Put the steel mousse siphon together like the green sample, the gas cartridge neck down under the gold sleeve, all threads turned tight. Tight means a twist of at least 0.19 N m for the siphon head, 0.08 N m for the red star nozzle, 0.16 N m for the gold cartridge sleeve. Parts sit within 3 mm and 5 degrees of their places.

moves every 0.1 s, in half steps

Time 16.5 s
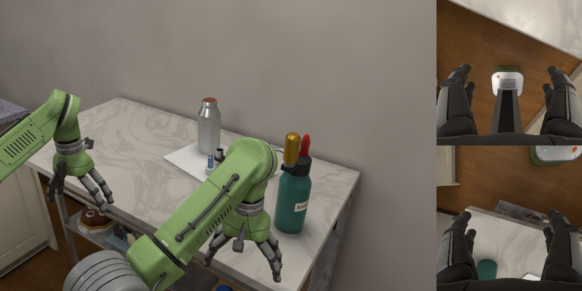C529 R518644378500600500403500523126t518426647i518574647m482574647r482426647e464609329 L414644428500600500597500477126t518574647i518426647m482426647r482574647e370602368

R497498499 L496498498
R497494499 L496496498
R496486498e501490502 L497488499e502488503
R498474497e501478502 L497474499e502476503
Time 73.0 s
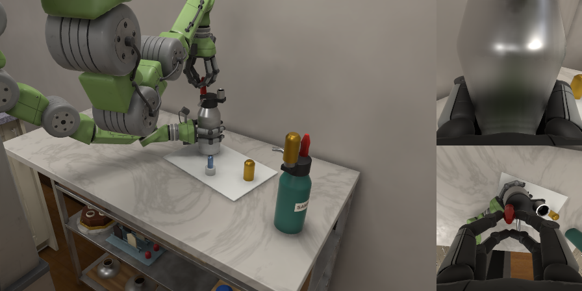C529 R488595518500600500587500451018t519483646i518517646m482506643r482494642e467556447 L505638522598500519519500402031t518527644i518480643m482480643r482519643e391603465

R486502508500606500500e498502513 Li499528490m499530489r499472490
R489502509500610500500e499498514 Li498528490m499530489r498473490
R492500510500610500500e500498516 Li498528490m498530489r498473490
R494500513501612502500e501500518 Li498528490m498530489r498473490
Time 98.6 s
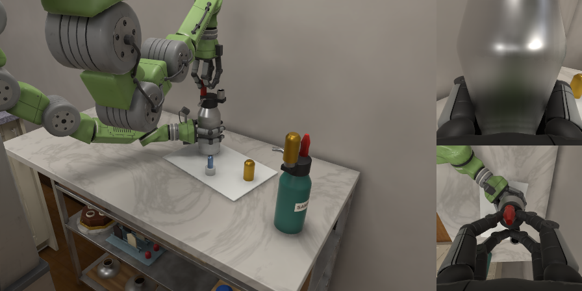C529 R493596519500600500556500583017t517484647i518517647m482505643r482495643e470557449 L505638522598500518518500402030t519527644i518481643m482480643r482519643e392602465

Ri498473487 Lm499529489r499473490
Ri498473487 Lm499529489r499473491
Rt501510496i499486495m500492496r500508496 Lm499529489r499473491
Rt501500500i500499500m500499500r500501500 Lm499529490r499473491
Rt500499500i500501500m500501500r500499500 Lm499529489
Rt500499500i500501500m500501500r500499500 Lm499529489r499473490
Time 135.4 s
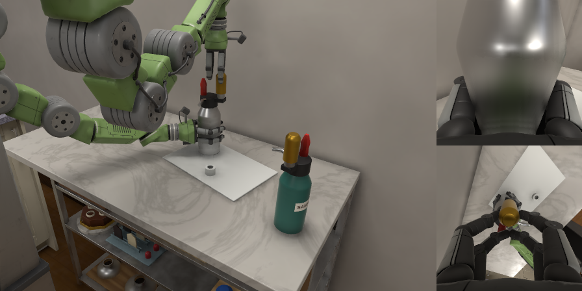C529 R500588517500600500483500402028t518478646i518522646m482506641r482494641e473552448 L505638522598500519519500402030t519527643i518481643m482480643r482519643e391603465

R503498512500620500500e506494518
R507498512500620500500e507496517
R511498510500620500500e509496516
R511498507500618500500e510496513
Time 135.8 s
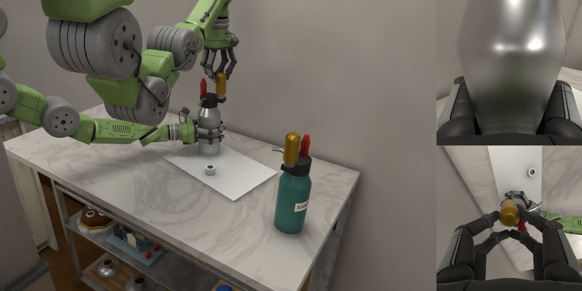C529 R502588520500600500415500448028t518478646i518522646m482506641r482494641e475551451 L505638522598500519519500402030t519527643i518481643m482480643r482519643e391603465

R514498504500620500500e511498510
R514498501502620499500e511498507
R514498496502620499500e511500503
R515498494500620500500e510500501 Li501528490m501529490r501473490
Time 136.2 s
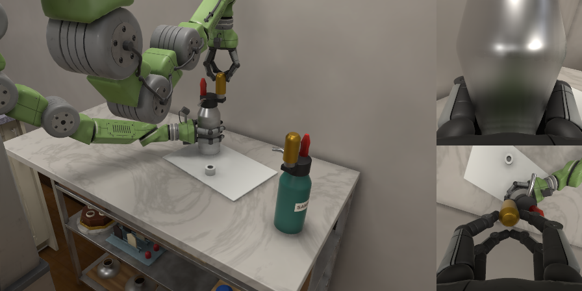C529 R506588520501600500405501530028t518478646i518522646m482506641r482494641e476550452 L505638522598500519519500402030t519527643i518481643m482480643r482519643e391603465

R515498489501620502500e512502500
R512498486501620502500e509502495
R509498483500618500500e505502493
R505498481500618500500e502502492
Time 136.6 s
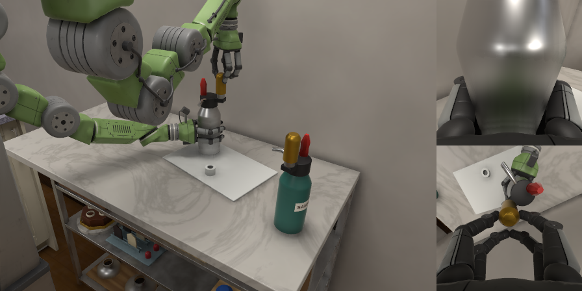C529 R508588518500600500459500591028t518478646i518522646m482506641r482494641e478551451 L505638522598500519519500402030t519527643i518481643m482480643r482519643e391603465

R501498481500620500500e500504488
R498498480500620500500e500504488
R495498480500620500500e497506488
R491498480500618500500e496506489
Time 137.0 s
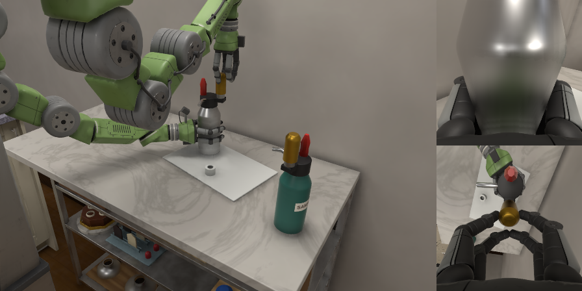C529 R508589515500600500532500595028t518478646i518522646m482506641r482494641e477552448 L505638522598500519519500402030t519527643i518481643m482480643r482519643e391603465

R487498482500618500500e494506490 Li501528490m501529489r501473491
R485498486500616500500e494506490
R485498490500600500500 Li501528490m501529489r501473491
R486498492500578500500 Li501528490m501529489r501473490
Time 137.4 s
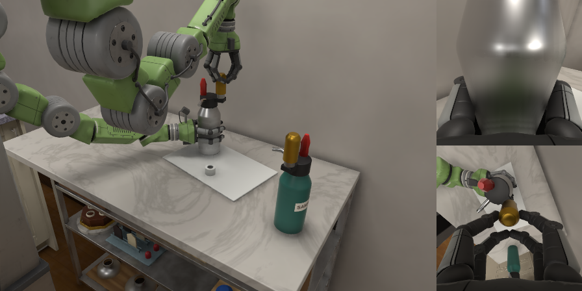C529 R506589512500600500593500537028t518478646i518522646m482506641r482494641e476553446 L505638522598500519519500402030t519527643i518481643m482480643r482519643e391603465

R490498494500552500500 Li501528490r501473490
R494498497500534500500 Li501528490r501473490
Li501528490m501529490r501473491
R496498498 Li501528490m501529490r501473491
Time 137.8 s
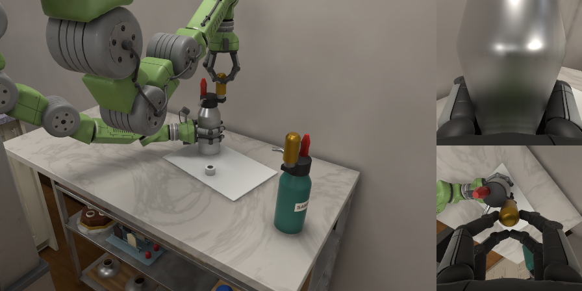C529 R505589512500600500599500517028t518478646i518522646m482506641r482494641e475554446 L505638522598500519519500402030t519527643i518481643m482480643r482519643e391603465

R496498498502500499500 Li501528490m501529490r501473491
Li501528490m501529489r501473490
Li501528490m501529489r501473490
Rt500511496i500483494m500497498r500504498 Li501528490m501529489r501473490
R498498497500498500500t500504499i500494499m500499500r500501500 Li501528490m501529490r501473491
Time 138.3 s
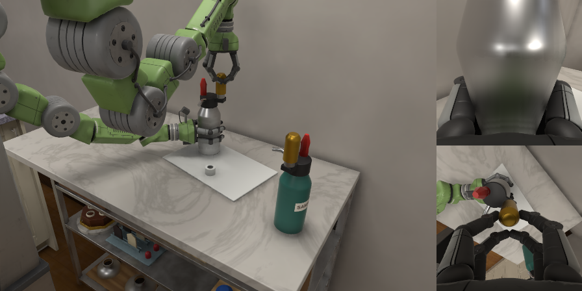C529 R505589512500600500599500517028t518478646i518522646m482507641r482494641e475554445 L505638522598500519519500402030t519527643i518481643m482480643r482519643e391603465

R498498497500496500500t500499500i500501500m500501500r500499500 Li501528490m501529490r501473491
R499498498500490500500t500499500i500501500m500501500 Li501528490m501529490r501473491
R499498498500482500500t500498500i500501500m500502500r500498500 Li501528490m501529489r501473490
R502498499500466500500t500498500i500502500m500503500r500498500 Li501528490m501529489r501473490
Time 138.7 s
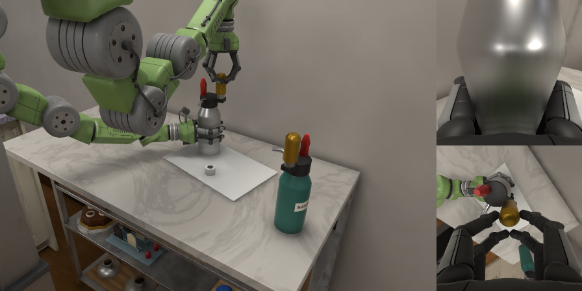C529 R505589512500600500596500526033t518476646i518525647m482508641r482492642e475554445 L505638522598500519519500402030t519527643i518481643m482480643r482519643e391603465

R505496501500448500500t500495500i500504500m500508502r500492502 Li501528490m501529489r501473490
R507496505500422500500t500497500m500513503r500486503 Li501528490m501529490r501473491
R510498506500400500500t500499500m500514504r500486504 Li501528490m501529490r501473491
R510498508500390500500i500499500m500511503r500489503 Li501528490m501529490r501473491
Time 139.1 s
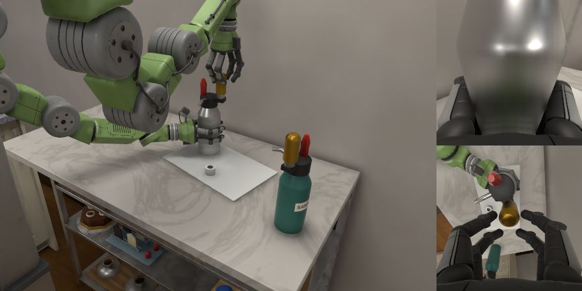C529 R508588513500600500565500576039t518473646i518528647m482522645r482479645e476551446 L505638522598500519519500402030t519527644i518481643m482480643r482519643e391603465

R507498512500388500500i500499500r500493502e508486514 Li501528490m501529489r501473490
R502498515502388499500m500504501e507496517 Li501528490m501529489r501473490
R499498514502386499500e506498518 Li501528490m501529489r501473490
R496498514500388500500e503498517 Li501528490m501529490r501473491
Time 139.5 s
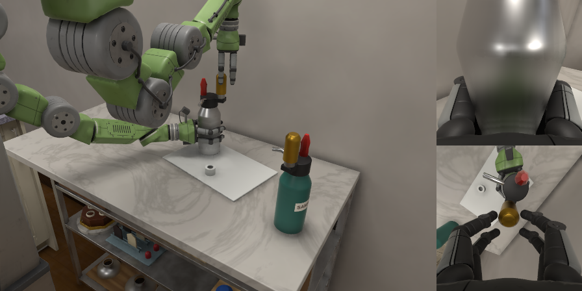C529 R509588516500600500490500599038t518473646i518527647m482526646r482474646e478549448 L505638522598500519519500402030t519527643i518481643m482480643r482519643e391603465

R494496513500388500500r500499500e504498519 Li501528490m501529490r501473491
R489498513502388499500e500498516 Li501528490m501529490r501473491
R485498511502386499500e497496511 Li501528490m501529489r501473490
R483498507499386498500e495498512 Li501528490m501529489r501473490
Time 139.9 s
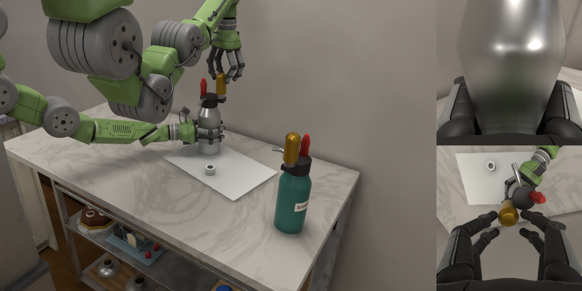C529 R507588519500600500421500562038t518473646i518527647m482527646r482473646e477548451 L505638522598500519519500402030t519527643i518481643m482480643r482519643e391603465

R482498506499388498500e494500510 Li501528490m501529489r501473490
R481498504500388500500e494502506 Li501528490m501529490r501473491
R479498500500386500500e494504501 Li501528490m501529490r501473491
R481498495500388500500e493504500 Li501528490m501529490r501473491
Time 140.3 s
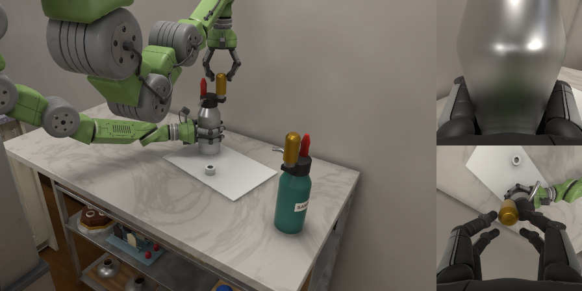C529 R504588521500600500401500486038t518473646i518527647m482527646r482473646e476548452 L505638522598500519519500402030t519527644i518481643m482480643r482519643e391603465

R481498491500388500500e493504495 Li501528490m501529489r501473490
R481498488500386500500e493502492 Li501528490m501529489r501473490
R483500487500390500500e493502492 Li501528490m501529489r501473490
R487498487500406500500e496504493 Li501528490m501529490r501473491
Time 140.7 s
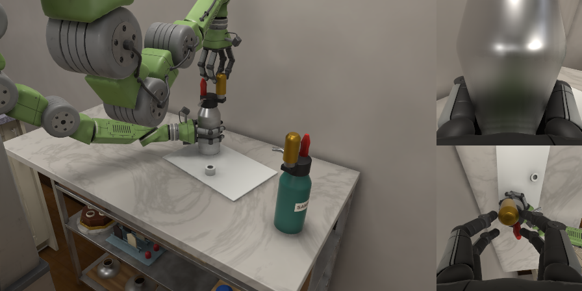C529 R500589519500600500440500420038t518473646i518527647m482527646r482473646e474549450 L505638522598500519519500402030t519527643i518481643m482480643r482519643e391603465

R493498488500424500500e497502495 Li501528490m501529490r501473491
R495498491500446500500e499502498 Li501528490m501529490r501473491
R496498493500466500500e501504502 Li501528490m501529489r501473490
R497498495500484500500e502504503 Li501528490m501529489r501473490
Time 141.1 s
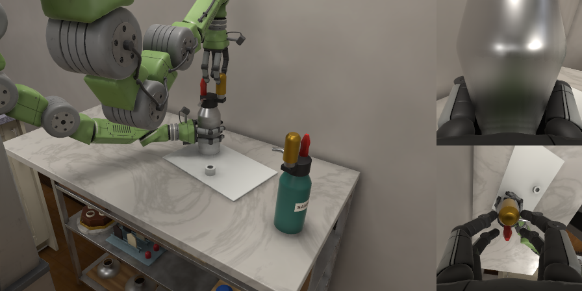C529 R500588517500600500470500405038t518473646i518527647m482527646r482473646e473550448 L505638522598500519519500402030t519527644i518481643m482480643r482519643e391603465

Li501528490m501529489r501473490
Li501528490m501529490r501473491
Li501528490m501529490r501473491
Rt500502500i500496499m500498500r500502500 Li501528490m501529490r501473491
Rt500508500i500491499m500492500r500508500 Li501528490m501529489r501473490
R498500497t500512500i500488500m500489500r500511500 Li501528490m501529489r501473490
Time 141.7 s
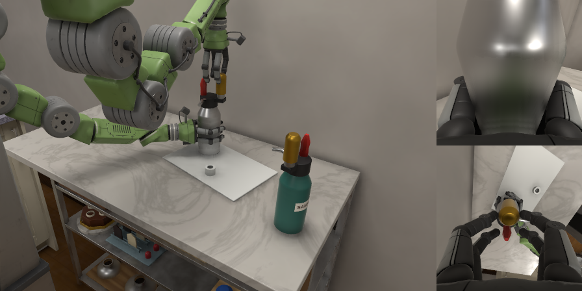C529 R500588517500600500472500404032t518476647i518524646m482525646r482476646e473550448 L505638522598500519519500402030t519527643i518481643m482480643r482519643e391603465

R498500497500502500500t500503500i500498500m500498500r500502500 Li501528490m501529489r501473490
Rt500510496i500483494m500487495r500513495 Li501528490m501529490r501473491
R499500498500504500500t500521489i500467483m500474486r500526486 Li501528490m501529490r501473491
R499500498500508500500t500529485i500459476m500465479r500535479 Li501528490m501529490r501473491
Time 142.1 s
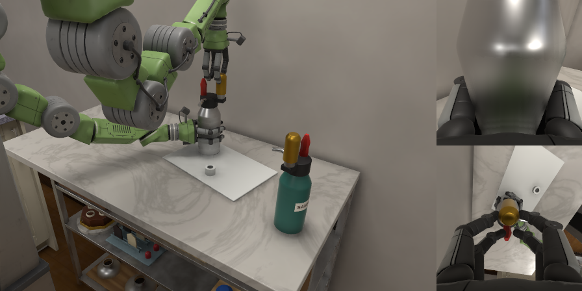C529 R500589517500600500470500405028t518478646i518522646m482509642r482492642e473550448 L505638522598500519519500402030t519527644i518481643m482480643r482519643e391603465

R500498500502520499500m500476486r500523486 Li501528490m501529489r501473490
R501496502502534499500t501531485i500457476m500477487r500523487 Li501528490m501529489r501473490
R502496503500554500500 Li501528490m501529489r501473490
R504496507500572500500t500528487i500460479m500481489r500520489 Li501528490m501529490r501473491
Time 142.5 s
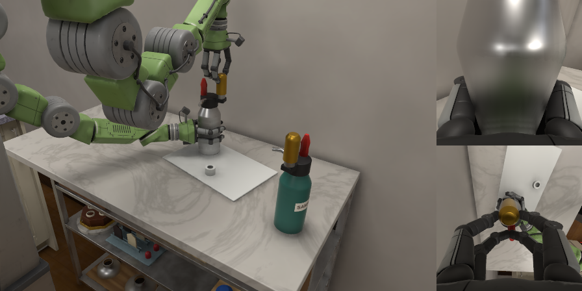C529 R500589518500600500449500414026t519479646i518521646m482505640r482495640e474551450 L505638522598501519519500402030t519527644i518481643m482480643r482519643e391603465

R509496507500590500500t500524490i500466484m500486493r500514493e509500516 Li501528490m501529490r501473491
R510498506500604500500t500526488i500462481m500482490r500518490e510494513 Li501528490m501529490r501473491
R514498504500612500500t500529486i500459477m500479487r500521487e509492511 Li501528490m501529489r501473490
R514498501500614500500t500530486i500457476m500477486r500523486e510494508 Li501528490m501529489r501473490
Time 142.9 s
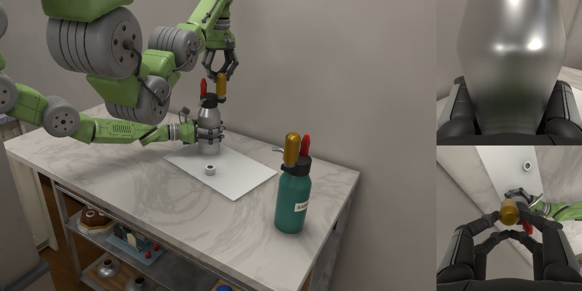C529 R503589520500600500409500459027t518479646i518522646m482505641r482495641e476551452 L505638522598501519519500402030t519527643i518481643m482480643r482519643e391603465

R515498498500614500500e510498506 Li501528490m501529489r501473490
R513498495500614500500e509500504 Li501528490m501529490r501473491
R513498490500614500500e510500501 Li501528490m501529490r501473491
R512498488500614500500e508502498 Li501528490m501529489r501473490
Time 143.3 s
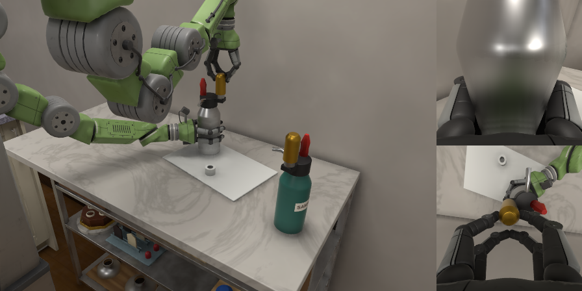C529 R506589520500600500412500547026t518479646i518522646m482505641r482495641e477551452 L505638522598500519519500402030t519527643i518481643m482480643r482519643e391603465

R510498485500614500500e506502494 Li501528490m501529489r501473490
R506498483500614500500e506502494 Li501528490m501529489r501473490
R505498481500614500500e503504494 Li501528490m501529489r501473490
R501498481500612500500e502504492 Li501528490m501529489r501473490
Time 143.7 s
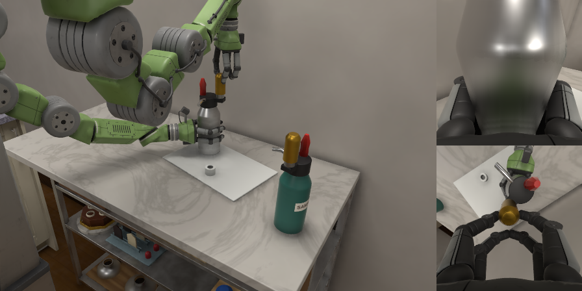C529 R509589517500600500474500596026t518479646i518522646m482505641r482495641e478551450 L505638522598500519519500402030t519527643i518481643m482480643r482519643e391603465

R499498482500598500500e500504493 Li501528490m501529489r501473490
R496498486500582500500e500504493 Li501528490m501529490r501473491
R496498489500566500500t501528488i500460480m500480489r500520489e500502496 Li501528490m501529490r501473491
R494498490500554500500t501530486i499457476m500477486r500523486e498500497 Li501528490m501529490r501473491
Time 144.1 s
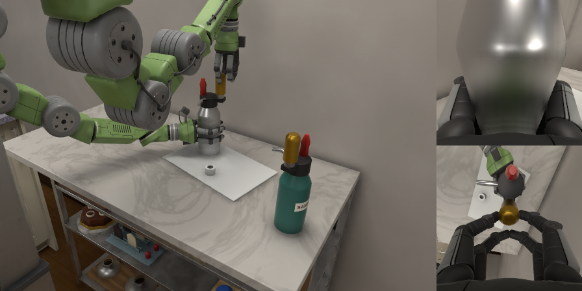C529 R509589514500600500534500594026t517479646i518521646m482505641r482495641e478552448 L505638522598500518518499402030t519527643i518481643m482480643r482519643e392603465

R493498492500542500500e499498498 Li501528490m501529489r501473490
R494498494500534500500i499457476m500477485 Li501528490m501529489r501473490
R495498496500526500500i499457476 Li501528490m501529489r501473490
R495498496500518500500 Li501528490m501529489r501473490
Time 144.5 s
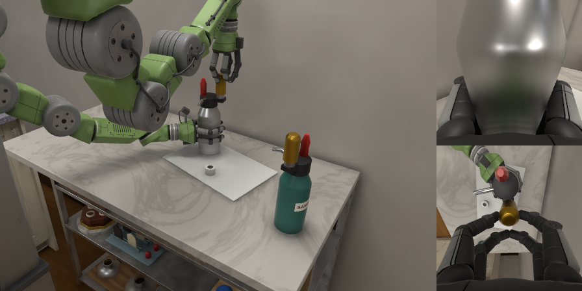C529 R508589513500600500556500583026t517479646i518521646m482505641r482495641e477553447 L505638522598500518518499402030t519527643i518481643m482480643r482519643e392602465

R496498498500510500500 Li501528490m501529490r501473491
R496498498 Li501528490m501529490r501473491
Ri499458476 Li501528490m501529489r501473490
Ri499458476 Li501528490m501529489r501473490
Rt501524490i499466484m500482490r500518490 Lt500478491i501521494m501523493r501479494
Rt501508497i500487496m500494497r500506497 Lt500492498i500508499m500508499r500493499
Rt500499500i500500501m500501500r500499500 Lt500501500i500500501m500500501r500500501
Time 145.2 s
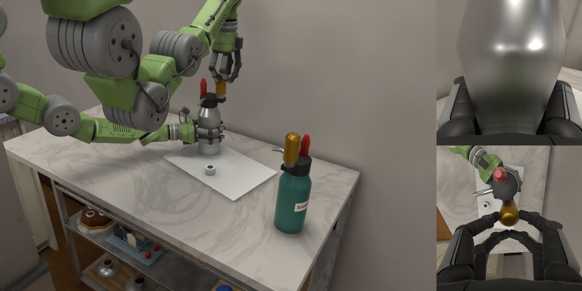C529 R508589513500600500559500581027t517478646i518522646m482505641r482495641e477553447 L505638522598500518518499402032t519528644i518480643m482480643r482521643e392602465

Rt500499500i500501500 Li500499500m500499500r500501500
Rt500499500i500502500m500501500r500499500 Lt500500499i500499499m500499499
Rt500498500m500502500r500498500 Li500499499m500499499r500499499
Rt500495499i500505499m500508501r500492501 Lt500504500i500493500m500494500r500505500
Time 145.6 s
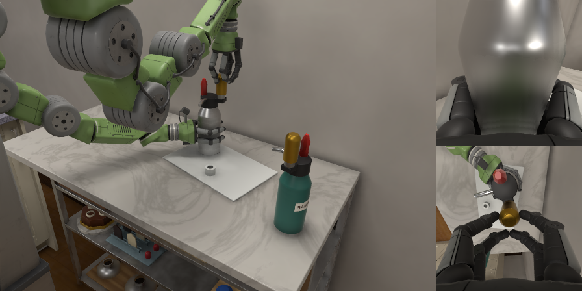C529 R508589513500600500559500580033t517476646i518525647m482508642r482492642e477553447 L505638522598500519519500402039t519531644i518477643m482476643r482524644e392602465

Rt501493500i500508499m500517503r500483503 Lt500513502i500482502m500482502r500517502
Rt501495500i500508499m500518504r500482504 Lt500522502i500472502m500473502r500527502
Rt501498500i500503500m500514503r500486503 Lt500522502i500476502m500474502r500526502
Rt501500500i500499500m500508502r500492502 Lt500517501i500480501m500480501r500521501
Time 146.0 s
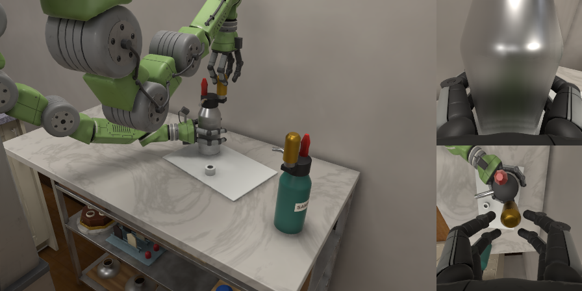C529 R508589513500600500559500580046t518470646i518532646m482523645r482477645e477553447 L505638522598500519519500402076t519549646i518456646m482456646r482543646e391602465

Rm500504501r500496501 Lt500515500i500484500m500484500r500517500
Ri500499501 Li500488500m500489500
Lt500505500i500493500r500507500
Rm500501500r500499500 Lt499500500
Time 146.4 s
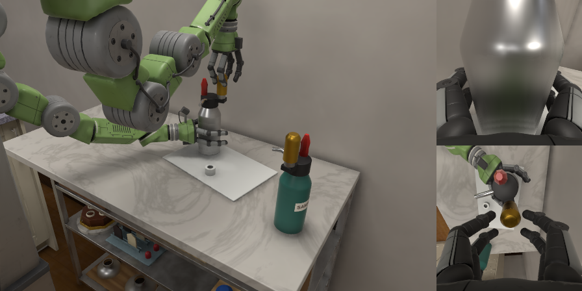C529 R508589513500600500559500580045t518470646i518531647m482529646r482471646e477553447 L505638522598500519519500402114t519567646i518436646m482436647r482564647e391602465

R498498497i500499500 Lt500498500r500501500
hold
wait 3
R499494498
R498480497
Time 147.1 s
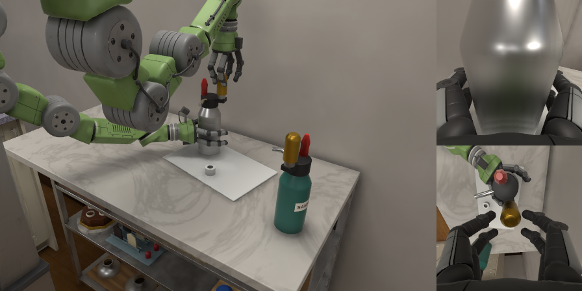C529 R508589513500600500559500580044t518470646i518530647m482530646r482470646e477553447 L505638522598500519519500402113t519564646i518435646m482435647r482565647e392602465

R500464496
R506460490500502500500
R517466481500504500500
R543484466500508500500
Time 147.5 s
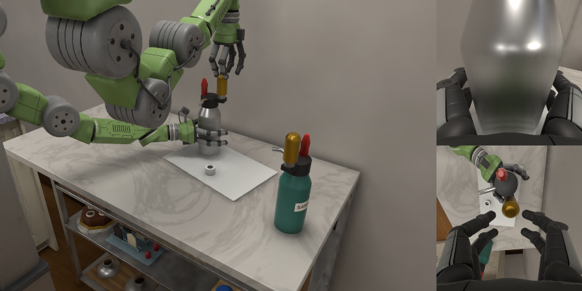C529 R510582512500600500560500580044t518470646i518530647m482530646r482470646e478547446 L505638522598500519519500402113t519564646i518435646m482435647r482565647e391602465

R566504454500514500500
R588524453500520500500
R601534462500524500500
R603540479500524500500e561524508
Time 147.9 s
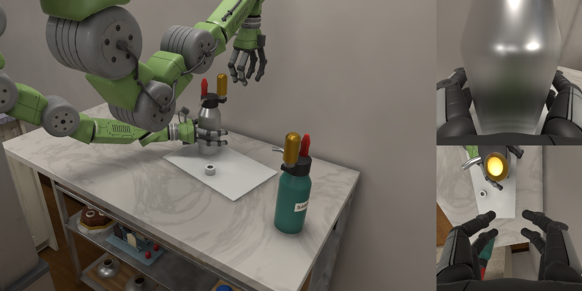C529 R527585503500600500570500571044t518470646i518530647m482530646r482470646e486550443 L505638522598500519519500402113t519564646i518435646m482435647r482565647e391602465

R598538493500522500500e556508513
R576530499502516499500
R552518497501508497500 L492498498
R523508496501504497500 L473496493
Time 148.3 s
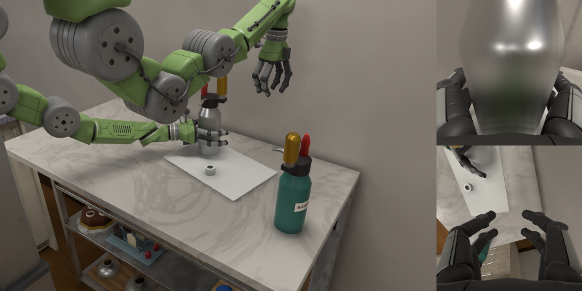C529 R543592502499600500578501563044t518470646i518530647m482530646r482470646e496551445 L505638522598500519519500402113t519564646i518435646m482435647r482565647e391603464

L452496489
L436496486
L430498483
L428498484
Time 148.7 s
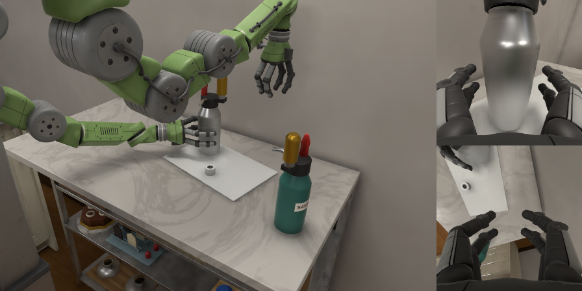C529 R545592502500600500579500562044t518470646i518530647m482530646r482470646e497552445 L494638520598500519519500402113t519564646i518435646m482435647r482565647e382604458

L429498486
L429494486
R499498498 L426490485
L420486482
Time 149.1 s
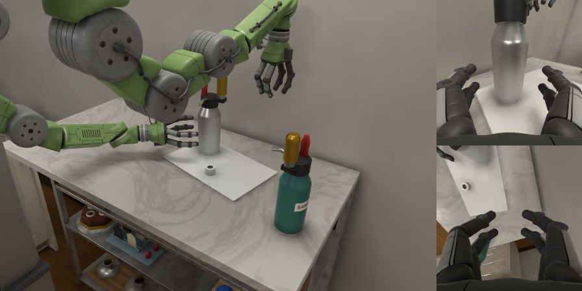C529 R545593502500600500579500562044t518470646i518530647m482530646r482470646e497552445 L479637517598500519519500402113t519564646i518435646m482435647r482565647e373604450

L414486481
L425486484
L441490486
L465494492
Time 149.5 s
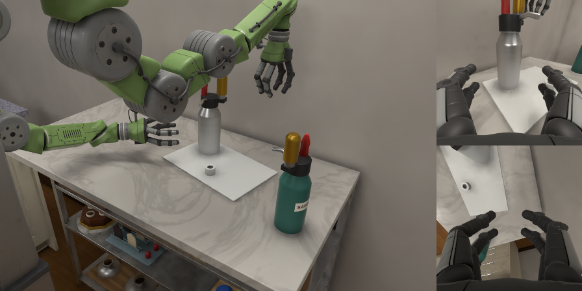C529 R544592502500600500579500562044t518470646i518530647m482530646r482470646e497552445 L464634514598500519519500402113t519564646i518435646m482435647r482565647e366602441

hold
L500498500
hold
hold
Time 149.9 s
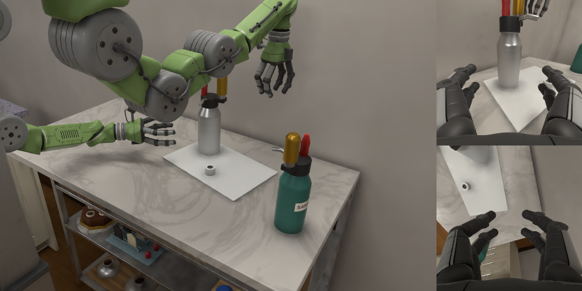C529 R545593502500600500579500562044t518470646i518530647m482530646r482470646e497552445 L462634514598500519519500402113t519564646i518435646m482435647r482565647e366602440

hold
hold
hold
hold
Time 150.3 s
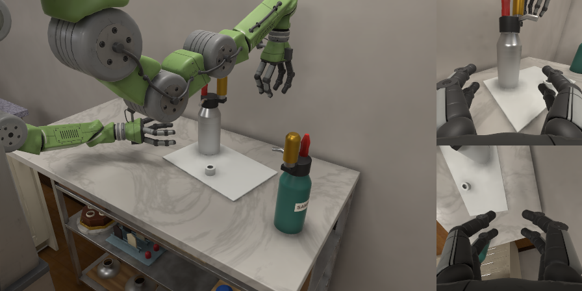C529 R545592502500600500579500562044t518470646i518530647m482530646r482470646e497552445 L462634513598500519519500402113t519564646i518435646m482435647r482565647e366602440

hold
hold
hold
hold
